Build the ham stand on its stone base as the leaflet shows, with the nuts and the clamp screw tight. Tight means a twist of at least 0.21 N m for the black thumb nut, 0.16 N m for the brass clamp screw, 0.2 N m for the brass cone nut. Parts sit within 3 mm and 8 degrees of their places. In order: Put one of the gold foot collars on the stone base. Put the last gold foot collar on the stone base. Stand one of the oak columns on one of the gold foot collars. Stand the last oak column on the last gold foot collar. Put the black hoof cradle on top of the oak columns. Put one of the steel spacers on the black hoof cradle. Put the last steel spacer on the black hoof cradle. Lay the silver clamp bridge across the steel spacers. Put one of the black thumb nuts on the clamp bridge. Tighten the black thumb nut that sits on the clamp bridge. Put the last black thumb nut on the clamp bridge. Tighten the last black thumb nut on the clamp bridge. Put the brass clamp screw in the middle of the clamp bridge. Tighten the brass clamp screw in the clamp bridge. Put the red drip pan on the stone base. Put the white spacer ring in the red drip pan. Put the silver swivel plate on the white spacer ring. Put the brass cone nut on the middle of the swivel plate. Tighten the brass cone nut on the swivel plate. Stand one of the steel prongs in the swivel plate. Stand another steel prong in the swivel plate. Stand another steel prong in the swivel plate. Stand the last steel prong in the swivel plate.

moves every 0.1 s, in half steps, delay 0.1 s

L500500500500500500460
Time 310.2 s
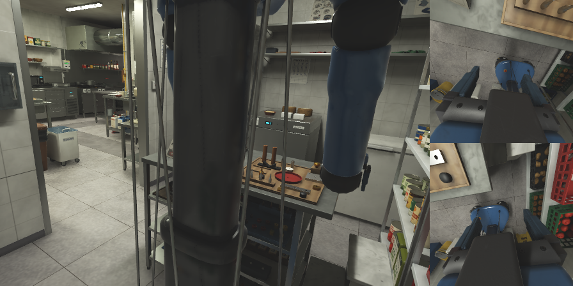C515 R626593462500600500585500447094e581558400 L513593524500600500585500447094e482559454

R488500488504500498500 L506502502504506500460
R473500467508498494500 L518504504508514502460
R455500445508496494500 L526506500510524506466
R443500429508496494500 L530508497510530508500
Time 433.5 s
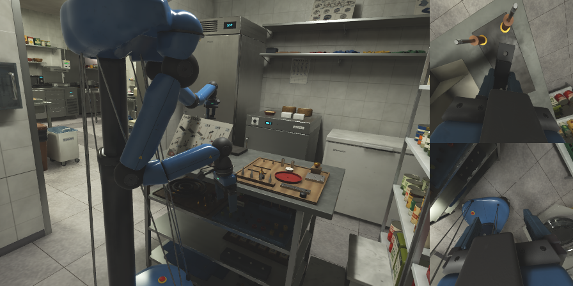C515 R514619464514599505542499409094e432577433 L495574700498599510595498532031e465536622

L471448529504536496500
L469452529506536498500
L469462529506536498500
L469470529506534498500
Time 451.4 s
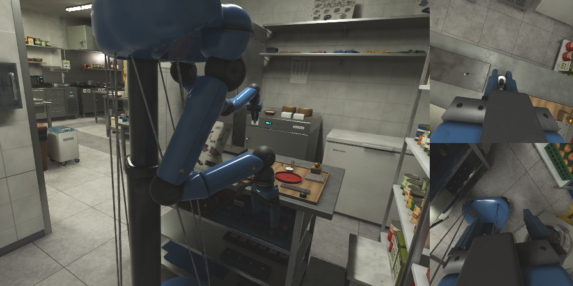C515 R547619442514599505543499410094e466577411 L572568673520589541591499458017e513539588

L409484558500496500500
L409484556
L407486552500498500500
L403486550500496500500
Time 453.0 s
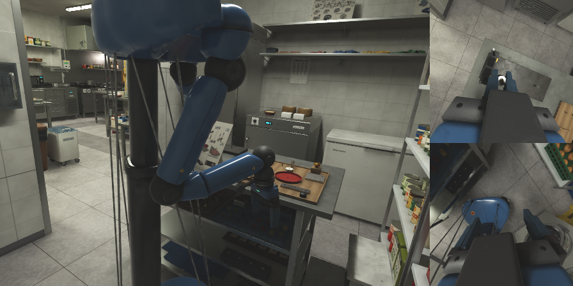C515 R546619442514599505543499410094e466577411 L484559708517588545594500466017e469536607

L456512503502498500500
L478514502
L494510500
hold
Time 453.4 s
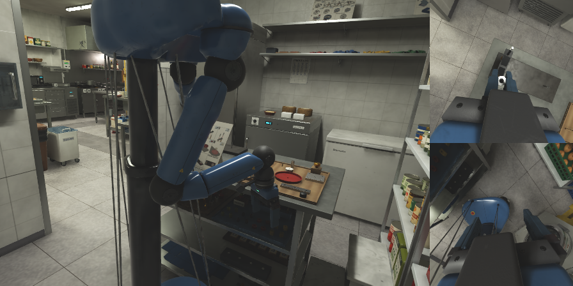C515 R546619442514599505543499410094e466577411 L473562709516587547594500467017e464537606

hold
hold
hold
L500500500
hold
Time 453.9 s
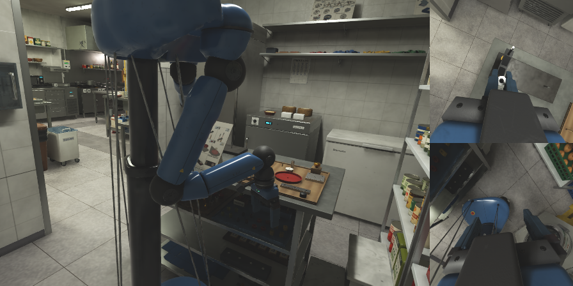C515 R546619442514599505543499410094e466577411 L473562709516587547594500467017e463537606

hold
hold
L494500488498500494500
L490504478496500490500
L490508484496500492500
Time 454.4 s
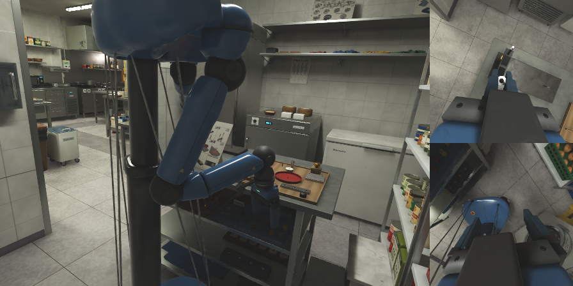C515 R547619442514599505543499410094e466577411 L473562708518587546594499467017e463538606

L496510494
L500510498
L502510498
L502508500
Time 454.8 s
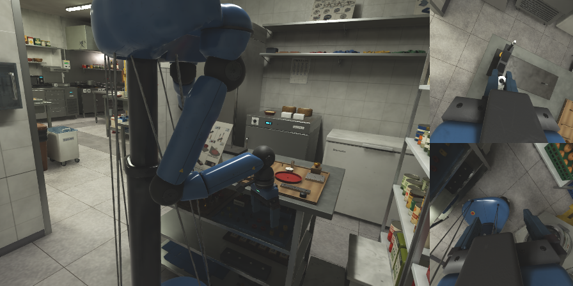C515 R546618442514599505543499410094e466577411 L471565706521587545594495467017e461540605

L500508500
hold
L498502498
hold
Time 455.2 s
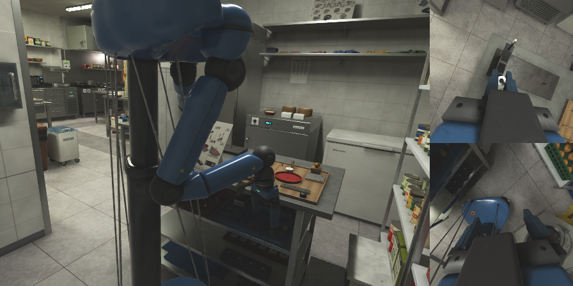C515 R546619442514599505543499410094e466577411 L472566706521587545594495467017e461541604

hold
L498504500
L496510502
L496512500
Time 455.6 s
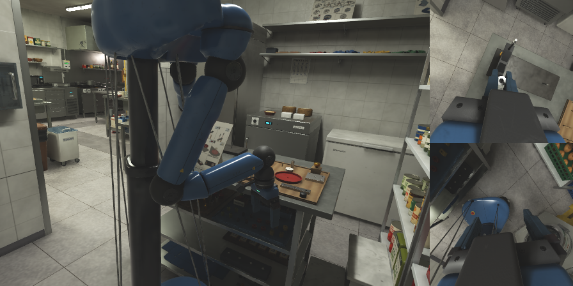C515 R547619442514599505543499410094e466577411 L472567706521587545594495467017e461541604

L496512500
L496510500
hold
hold
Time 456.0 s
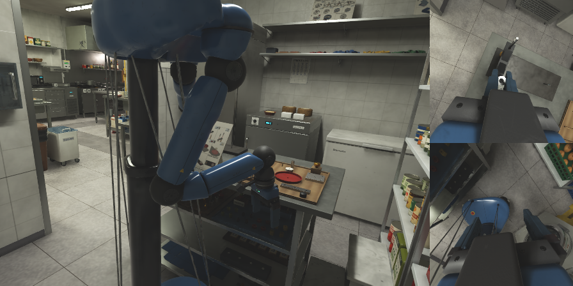C515 R547619442514599505543499410094e466577411 L472570706521587545594494467017e461542604

hold
L498504500502500504500
L500512498504500508500
L500526498504500508500
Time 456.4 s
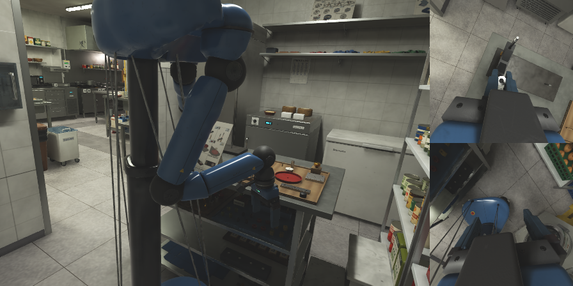C515 R547619442514599505543499410094e466577411 L472570706520587546594496466017e461542603

L500538498502500506500
L500546500
L500550500
L500540498
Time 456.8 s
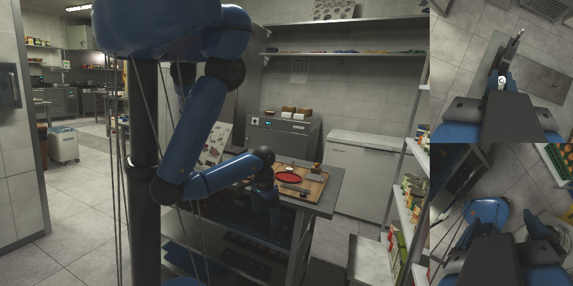C515 R546619442514599505543499410094e466577411 L472579706517587547594500466017e463546601

L498522498
L498508500
hold
hold
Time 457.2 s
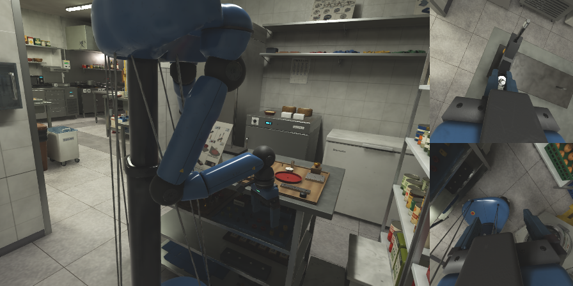C515 R546619442514599505543499410094e466577411 L472584706517587547594500466017e463547600

hold
L500502500500500500513
hold
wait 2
L500498500
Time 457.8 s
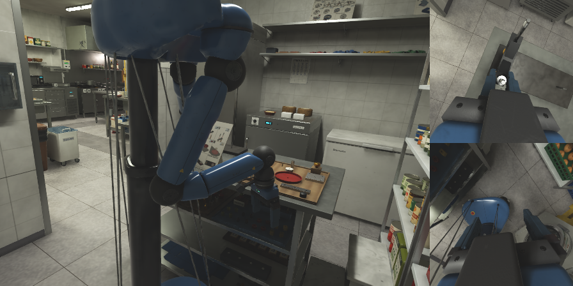C515 R546619442514599505543499410094e466577411 L472584706517587547594500466030e463548600

hold
hold
hold
L500470500500500500508
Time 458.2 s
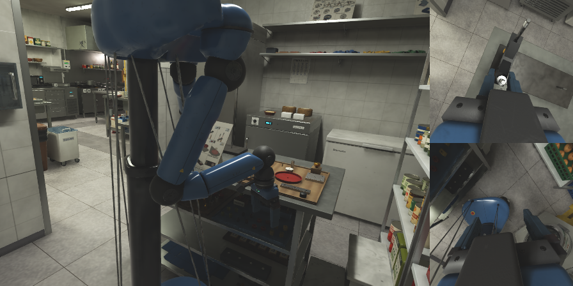C515 R546619442514599505543499410094e466577411 L472584706517587547594500466030e463548600

L502440500
L506420500
L518420498
L554438499500506500500
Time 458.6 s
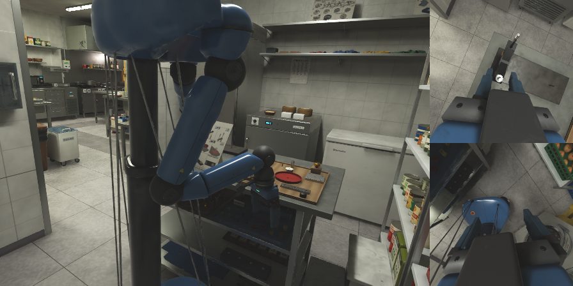C515 R546619442514599505543499410094e466577411 L473571706517587547594500466038e463545602

L590462500502512500500
L608476496502512500500
L612480492504512500500
L608480488504512500500
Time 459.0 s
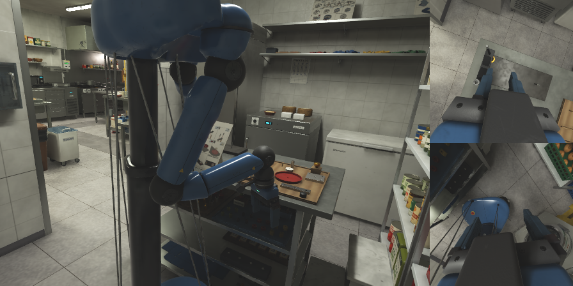C515 R546619442514599505543499410094e466577411 L492563705520586547591501459038e471541604

L606480484502512500500
L606480480502512498500
L606482478504512498500
L607482474504512498500
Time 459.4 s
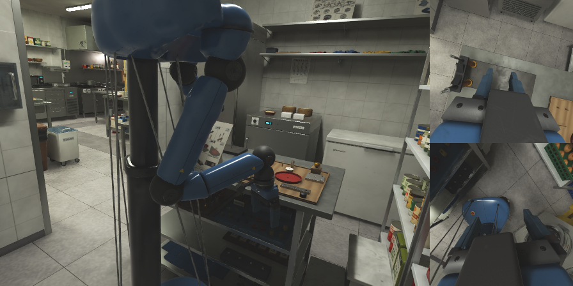C515 R546619442514599505543499410094e466577411 L516559702525585547587501451038e482539603

L607484470504512498500
L605486466502512498500
L603488462502512498500
L603490458504512498500
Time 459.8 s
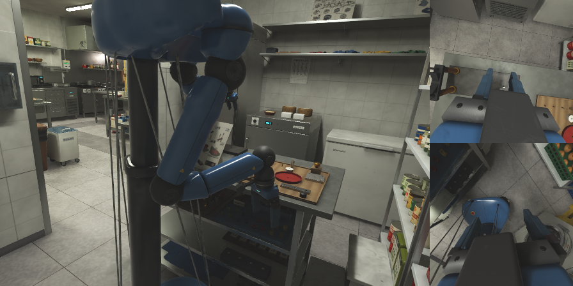C515 R547619442514599505543499410094e466577411 L539555695530584546583502444038e493538600

L601492454504512498500
L599494450502512496500
L597494448502512496500
L595498444502512498500
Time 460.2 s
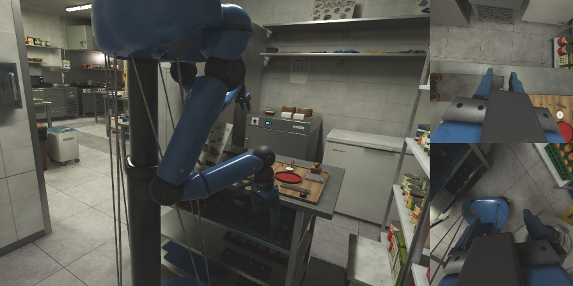C515 R546619442514599505543499410094e466577411 L562554684536582545577502436038e503538596

L595500440502512498500
L593502436502512496500
L589504434502512496500
L585508432502512496500
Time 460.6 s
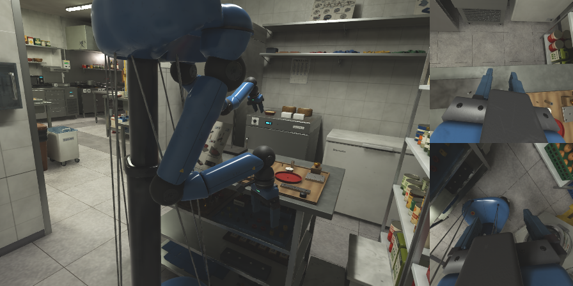C515 R546619442514599505543499410094e466577411 L583554671541580543571501430038e512539589

L583510430502512496500
L581512426502512496500
L577514423502512498500
L573520421502512498500
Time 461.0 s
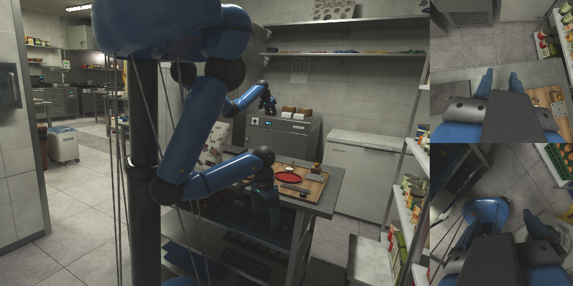C515 R546619442514599505543499410094e466577411 L601557655547579541565501424038e519541581

L570526419502512496500
L562538419502512496500
L554550419500512496500
L543560423500510498500
